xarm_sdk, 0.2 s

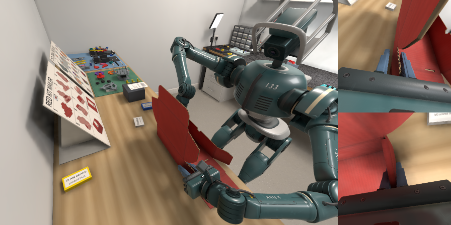R 500 -135 23, 44 -1 -90, -1 -100 0, 9. L 554 94 42, -2 -91 -41, -100 1 1, 24. Base. Camera 797 347 535, -43 -68 -59, -86 50 5
right.set_servo_cartesian([499.8, -134.7, 23.5, 179.9, -25.9, -0.6])
right.set_gripper_position(69)
left.set_servo_cartesian([553.7, 93.5, 42.0, 178.8, -65.6, -89.6])
left.set_gripper_position(189)
base.move(0.0, 0.0, 0.0)

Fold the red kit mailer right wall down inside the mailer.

right.set_servo_cartesian([501.2, -135.0, 18.4, 180.1, -27.1, -1.2])
right.set_gripper_position(4)
left.set_servo_cartesian([553.9, 119.2, 50.4, 178.5, -56.7, -89.8])
base.move(0.1, 0.0, 0.0)
